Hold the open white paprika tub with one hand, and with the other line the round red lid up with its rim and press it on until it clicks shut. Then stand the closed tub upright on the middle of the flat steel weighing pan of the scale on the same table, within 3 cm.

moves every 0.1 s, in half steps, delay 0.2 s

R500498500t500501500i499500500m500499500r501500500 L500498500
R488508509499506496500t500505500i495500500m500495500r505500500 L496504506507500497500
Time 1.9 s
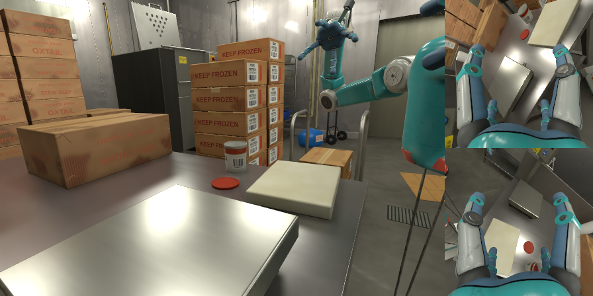C515 R573480427455548425422521559126t500427623i572500623m500572623r428500623e613519496 L562499313452550572585506553126t500573623i573500623m500427623r427500623e606523227

R465522522498516490500 L487512518519498493500
R446536531497526486500t500503500i499500500m500499500r501500500 L481516524526496490500
R433542538496530484500t500509502i486500503m500486503r514500503 L480518527531496491500
R429546540497532482500t500501500i499500500m500499500r501500500 L482520526531496491500
R429546540497534480500t500507502i487500502m500487502r513500502 L482520526528496489500
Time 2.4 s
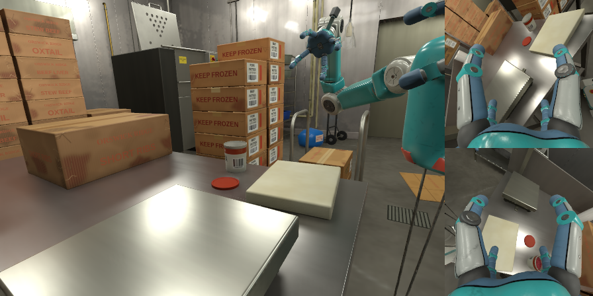C515 R562488433447550432436529571119t500434624i566500624m500566624r434500624e616523496 L558502318453539579584491554126t500573623i573500623m500427623r427500623e607533231

R429546540495534482500t500497499i503500499m500503499r497500499 L480520527528496489500
R430546541495532482500i505500498m500505498r495500498 L480520527531496491500
R434546540495532482500 L482520526531496491500
R439544536497534482500t500498499e505480507 L484520525529496491500
R444542534497534482500 L484520525528496489500
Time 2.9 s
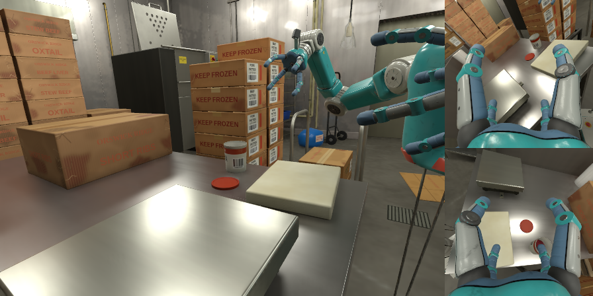C515 R540502445438559449470542585118t500434624i565500624m500565624r435500624e619522496 L552508326453519586579465551126t500573623i573500623m500427623r427500623e611547241

R450542532495532482500 L487520527528496489500
R456540530495532482500 L490518523529494491500
R461536528497534482500 L491514521529492491500
R468532523500534483500 L494512517527490492500
R473530519501534485500 L495512515528488494500
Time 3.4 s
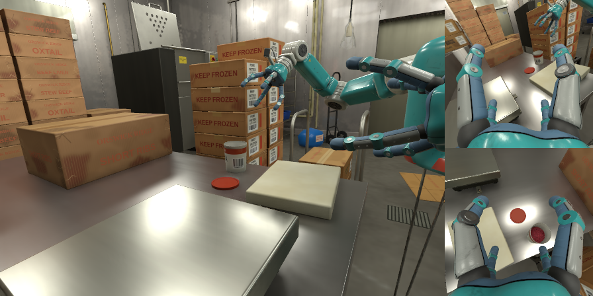C515 R528513453436568465502547588120t500433623i566500623m500566623r434500623e617516498 L549513332450502586573447543126t500573623i573500623m500427623r427500623e618560252

R477530517499534485500 L495512515528486494500
R481530518498534484500 L496512517527486492500
R485530516500534483500 L496512517527488492500
R486528514500534483500 L496512517527488492500
R490528512498534484500 L496514517527488492500
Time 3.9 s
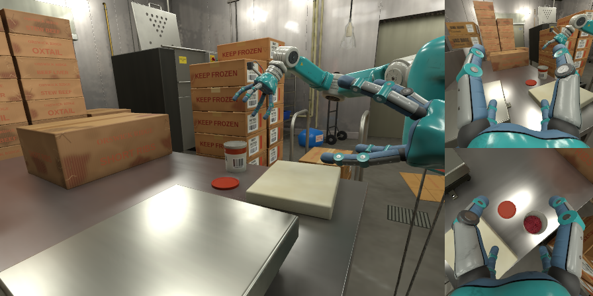C515 R521524459440579487540544580120t500433623i567500623m500566623r434500623e613507498 L547517337438483577563430535126t500573623i573500623m500427623r427500623e628570267

R492528514499534485500 L496512519528488494500
R493528511501534485500 L498512518529488493500
R493528511500534483500 L497512516529488491500
R492528512498534484500 L497512514525488493500
R492528512498532484500 L497510514521490494500
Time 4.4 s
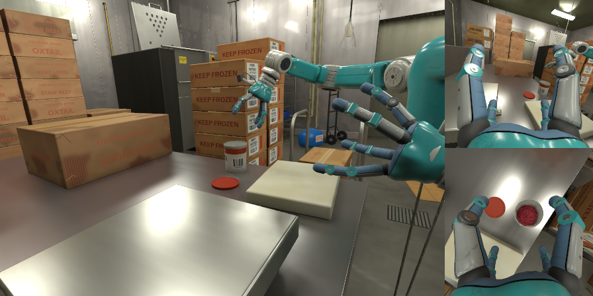C515 R519532463451587502568536564120t500433623i567500623m500566623r434500623e607497497 L545520340429470564555419522126t500573623i573500623m500427623r427500623e639576285

R494528513498532484500 L500506511516492496500
R493528511498534484500 L501504508512496498500
R494520507499524487500 L500502504507498497500
R497508503500510496500
R503500501
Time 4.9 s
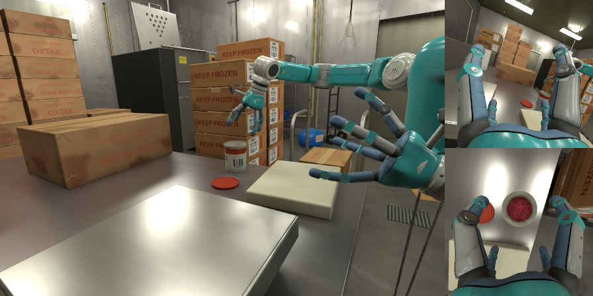C515 R517540466467593513588525540120t500433623i567500623m500566623r434500623e598499494 L544522343424464554550414514126t500573623i573500623m500427623r427500623e645576293

hold
hold
hold
hold
R501496502 L503496501
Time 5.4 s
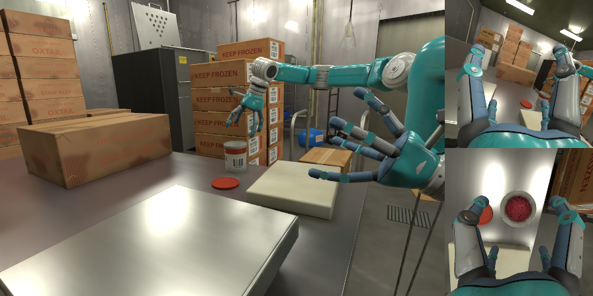C515 R517540466467593514588526540120t500433623i567500623m500566623r434500623e598499494 L544522343424464554550414514126t500573623i573500623m500427623r427500623e645576294

hold
R500496500
hold
hold
R494520502
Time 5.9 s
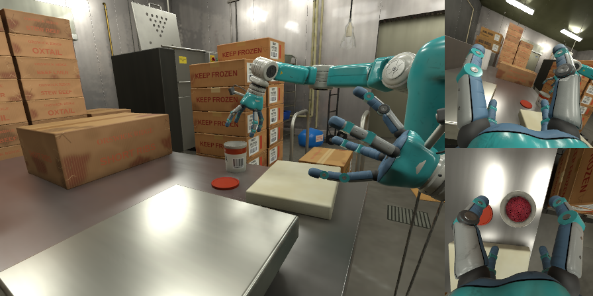C515 R517539466466593514588526540120t500433623i567500623m500566623r434500623e598499494 L545522343424464554550415514126t500573623i573500623m500427623r427500623e645576294

R484540504
R479550506
R479552506 L500496500
R481552507500498500500
R484550508
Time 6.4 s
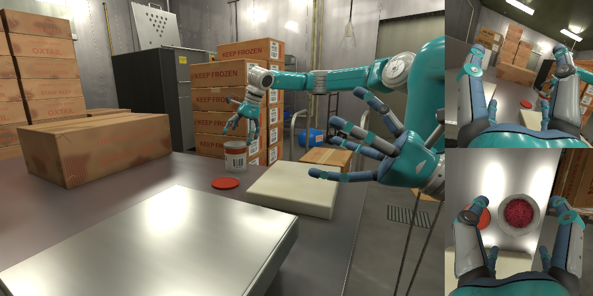C515 R513550467467593513588526540120t500433623i567500623m500566623r434500623e595505493 L544522343424464554550414514126t500573623i573500623m500427623r427500623e645576294

R486546508
R487538505
R493520503
hold
hold
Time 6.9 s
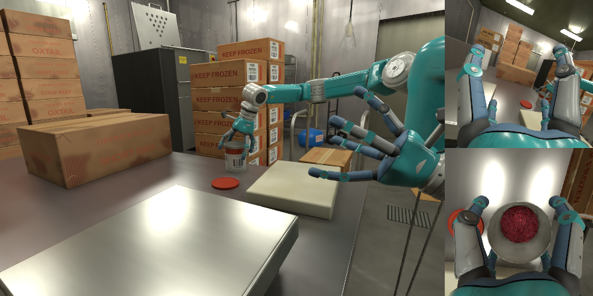C515 R509561469467593513588526541120t500433623i567500623m500566623r434500623e593512491 L544522343424464554550414514126t500573623i573500623m500427623r427500623e645576294

hold
R500498500
Rt500506500i495500500m500495500r505500500
hold
Ri495500500m500495500r505500500
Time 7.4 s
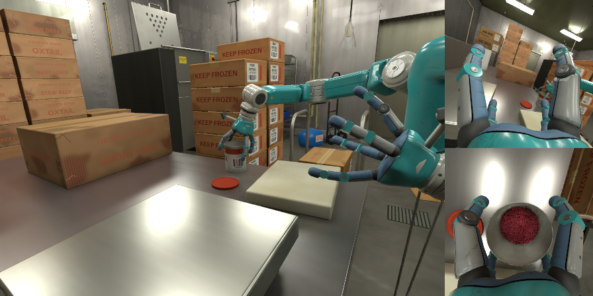C515 R509561469467593513588526541117t500435623i565500623m500565623r435500623e593512491 L544522343424464554550415514126t500573623i573500623m500427623r427500623e645576294

Rt500502500i495500500m500495500r505500500
Ri495500500m500495500r505500500
Rt500502500i495500500m500495500r505500500
Rt500503500i495500500m500495500r505500500
Rt500503500i495500500m500495500r505500500
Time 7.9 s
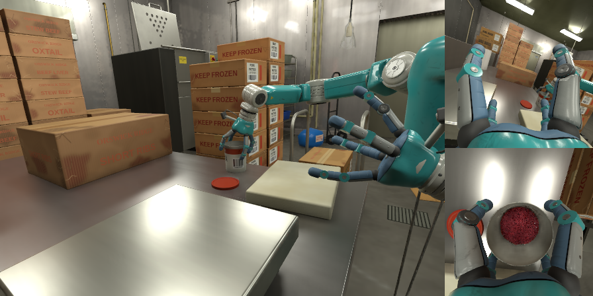C515 R509561469467593513588526541104t500440623i557500623m500557623r443500623e593512491 L544522343424464554550415514126t500573623i573500623m500427623r427500623e645576294

Rt500503500i495500500m500495500r505500500
Rt500504500i495500500m500495500r505500500
Rt500504500i495500500m500495500r505500500
Rt500504500i495500500m500495500r505500500
Rt500504500i499500500m500495500r505500500
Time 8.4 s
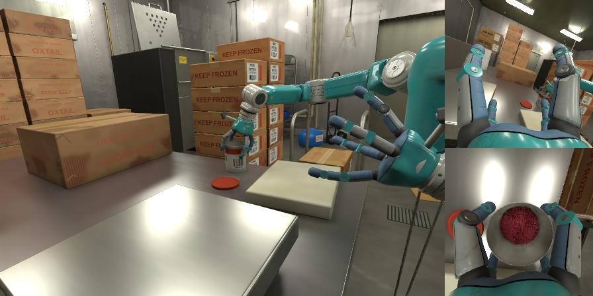C515 R509561469467593513588526541090t500446623i550500623m500550623r450500623e593512491 L544522343424464554550415514126t500573623i573500623m500427623r427500623e645576294

Rt500504500i501500500m500500501r501500500
Rt500501500i497500500m500497500r503500500
Rt500505500i488500499m500489499r510500499
Rt500510500i481500498m500481498r517500498
Rt500512500i480500498m500480498r519500498
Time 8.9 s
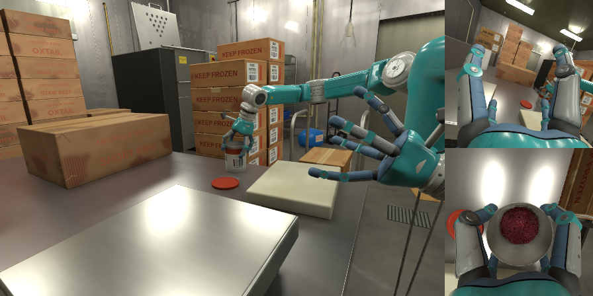C515 R509561469467593513588526541087t500448623i549500623m500549623r452500623e593512491 L544522343424464554550415514126t500573623i573500623m500427623r427500623e645576294

R502486499
R503468501
R500454500
R500450500
R500462500
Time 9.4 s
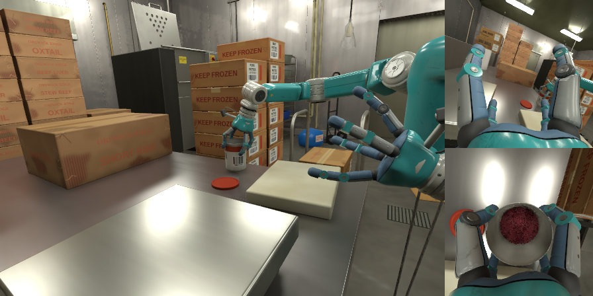C515 R509557469467593513588525541085t500450623i548500623m500548623r453500623e593510491 L544522343424464554550415514126t500573623i573500623m500427623r427500623e645576294

R502482499
hold
hold
R502490499 L502494499
R502478499e500476500 L502482499e504482505
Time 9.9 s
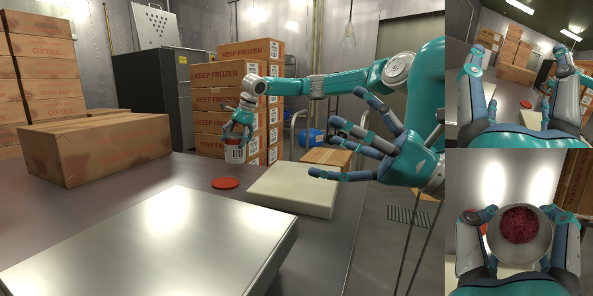C515 R509552469467593513588526541085t500450623i548500623m500548623r453500623e593508491 L544522343424464554550415514126t500573623i573500623m500427623r427500623e645576294

R500462500e501452502 L502464499e504464505
R500448500e501438502 L502450499e502456506
R502444499e501440502 L502446499e500456511
R503446501i481501498r518501498e501444502 L503450501e501458508
R503454501i481501498r518501497e500450500 L503456501e501460502
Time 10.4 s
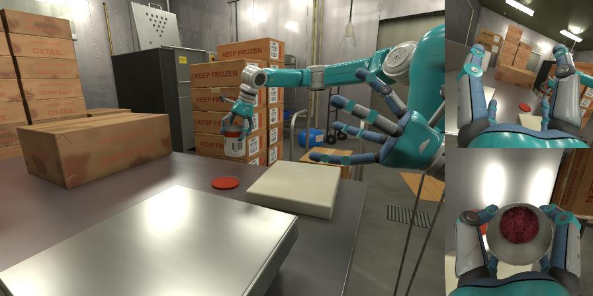C515 R509542469467593513588526541085t500450623i548500623m500548623r453500623e593496492 L544512343424464554550415514126t500573623i573500623m500427623r427500623e645567297

R502458499i481501498r518501497e500454500 L502458499e502460499
R502456499i481501498r518501497e500452500 L502458499e501460497
R502462499i481502498r518502498e500456500 L502466499e503462490
R502478499i481502498r518502498e500468500 L502480499e503472486
Ri481502498r518502498
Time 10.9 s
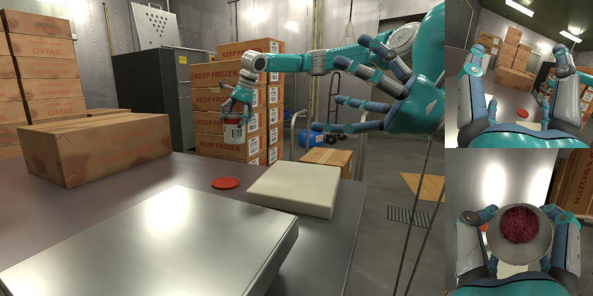C515 R509532469467593513588526541085t500450623i548500623m500548623r453500623e593483492 L544501343424464554550415514126t500573623i573500623m500427623r427500623e645556296

Ri481502498r518502497
Ri481502498r518502497
Ri481502498r518502497
Ri481502498r518502497 Lt500503498i497500500m500498499r503500500
Ri481502498r518502498 Lt500515491i498500499r502500499
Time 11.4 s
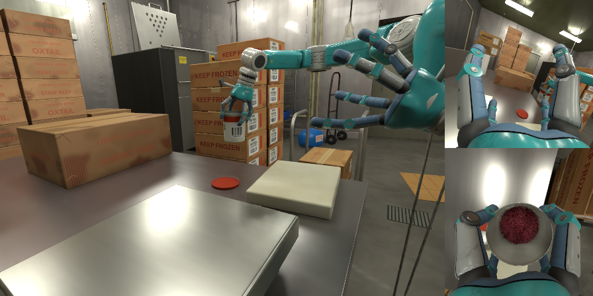C515 R509531469467593513588526541085t500450623i548500623m500548623r453500623e593481492 L544501343424464554550414514126t500573623i573500623m500427623r427500623e646555295

Ri481502498r518502498 Lt500525483i498500499r502500499
Ri481502498r518502497 Li496500500r504500500
Ri481502498r518502497
Ri481502498r518502497
Ri481503498r518503497
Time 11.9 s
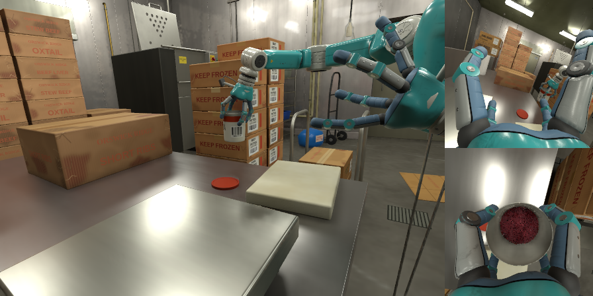C515 R509531469467593513588526541085t500450623i548500623m500548623r453500623e593481492 L544501343424464554550415514126t500597607i568500623m500425622r432500623e646555295

Ri481503498m501481497r518503497 Lt500500499
Ri481503498m501481497r518503497
Ri481503498r518503498
Ri481503498r518503498
Ri481503498r518503498
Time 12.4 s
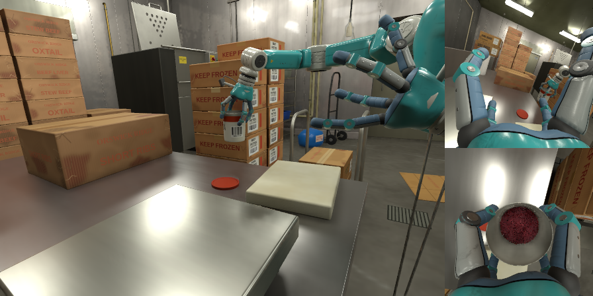C515 R509531469467593513588526541085t500450623i548500623m500548623r453500623e593481492 L544501343424464554550415514126t500597606i567500623m500425622r433500623e646555295

Ri481503498m501481497r518503497
Ri481503498m501481497r518503497
Ri481503498m501480497r518503497
Ri481503498m501480497r518503497
Ri481503498r518503498
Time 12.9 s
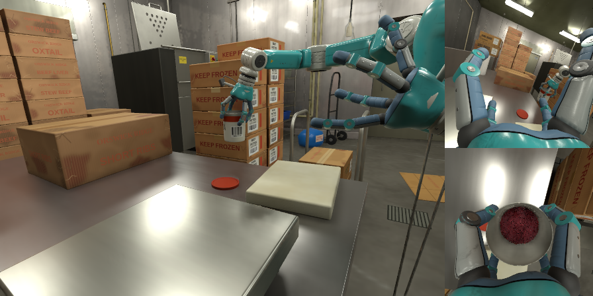C515 R509531469467593513588526541085t500450623i548500623m500548623r453500623e593481492 L544501343424464554550415514126t500597606i567500623m500425622r433500623e646555295

Ri481503498r518503498
Ri481503498m501480497r518503497
Ri481503498m501480497r518503497
Ri481503498m501480497r518503497
R503494490500498500500i481503498m501480497r518503497 L503500501
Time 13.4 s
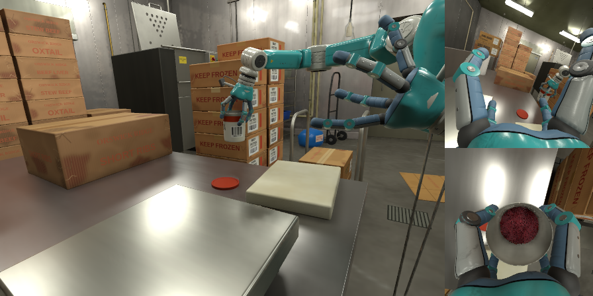C515 R509531469467593513588526541085t500450623i548500623m500548623r453500623e593481492 L544501343424464554550415514126t500597606i567500623m500425622r433500623e646555295

R501492463500488500500i481503498m501480497r518503497 L501506504502498499500
R499488436500476500500i481503498m501480497r518503497 L500512504506496500500
R500484416500468500500i481503498m501480497r518503498 L498516505508496499500
R501484406500466500500i481503498m501480497r518503498 L498520505509496496500
R499484402500464500500i481504498m501480497r518504498 L498524505511496496500
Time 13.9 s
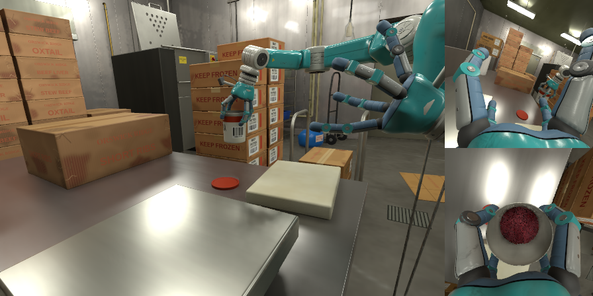C515 R509530457465593508580525554085t500450623i548500623m500548623r453500623e589483490 L544504343423463551549414512126t500597606i567500623m500425622r433500623e647555295

R500484404500464500500i481504498m501480497r518504497 L497526508512494498500
R498482405500464500500i481504498m501480497r518504497 L495526508512494498500
R500484404500464500500i481504498m501480497r518504498 L497526508512494498500
R500484404500466500500i481504498m501480497r518504498 L497526508512494498500
R501484406500466500500i481504498m501480497r518504498 L497526508511496496500
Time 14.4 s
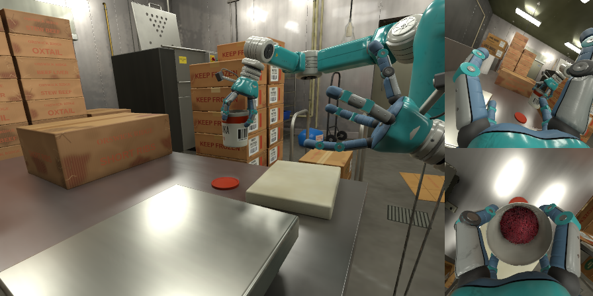C515 R508526427465593495555525580085t500450623i548500623m500548623r453500623e578488482 L542512345419460542546411504126t500597606i567500623m500425622r433500623e647556292

R498484405500464500500i481504498m501480497r518504498 L497526508511496496500
R500484404498464501500i481504498m501480497r518504498 L497526510512494498500
R500484404498464501500i481504498m501480497r518504498 L495526508512494498500
R501484406500464500500i481504498m501479497r518504498 L495526508511496496500
R501484406500466500500t500509500i481504498m501479497r518504498 L497524508511496496500
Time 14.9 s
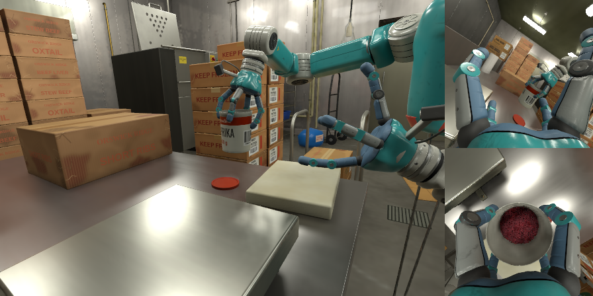C515 R508523403468593484528525593085t500450623i548500623m500548623r453500623e566491469 L541519347416458534543410497126t500597606i567500623m500425622r433500623e644555288

R500484404500466500500i481504498m501479497r518504498 L497522508510494498500
R500482404500464500500i481504498m501479497r518504498 L498518507510496498500
R501484406500464500500i481504498m501479497r518504498 L500516506507498497500
R504484409500464500500i481504498m501479497r518504498 L500512504506496498500
R512486414498466501500i481504498m501479497r518504498 L499508503
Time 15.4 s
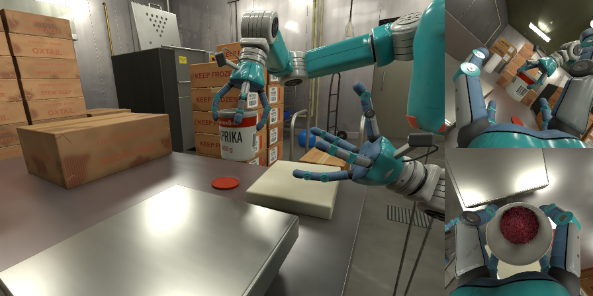C515 R507520377475594475496525597085t500450623i548500623m500548623r453500623e555491450 L539526349413458527541409490126t500597606i567500623m500425622r433500623e642555289

R527488425498472501500i481504498m501479497r518504498
R539490440501480502500i481504498m501479497r518504498 L503498501500500500500
R551492453501490502500i481504498m501479497r518504497e495512470
R559496463i481504498m501479497r518504497e499516479
R565498473i481504498m501480497r518504497e500512489
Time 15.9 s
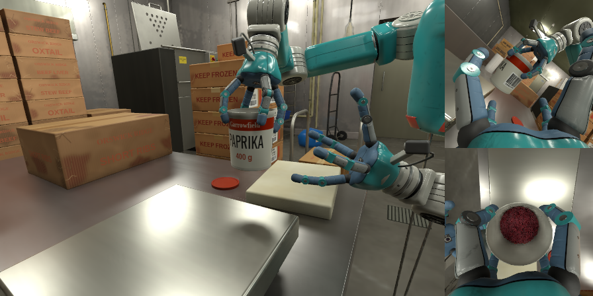C515 R517518356481593470474524593085t500450623i548500623m500548623r453500623e551491437 L539527349413458525541409489126t500597606i567500623m500425622r433500623e641555290

R565500480i480504498m501480497r518504498e500508496
R566500481i480504498m501479497r518504498
R564498482i480504498m501479497r518504498
R556500485i481504498m501479497r518504497
R543506488i481504498m501479497r518504497
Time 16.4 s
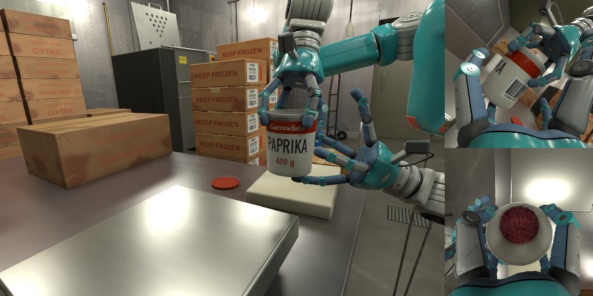C515 R532519351480593470474525593085t500450623i548500623m500548623r453500623e551494435 L539527349413458525541409489126t500597606i567500623m500425622r433500623e641555290

R523510493i481504498m501480497r518504497
R510512498i480504498m501480497r518504497
Ri480504498m501479497r518504498
Ri481504498m501480497r518504498 Lm500502501
Ri480505498m501480497r517505498 Lm500504502
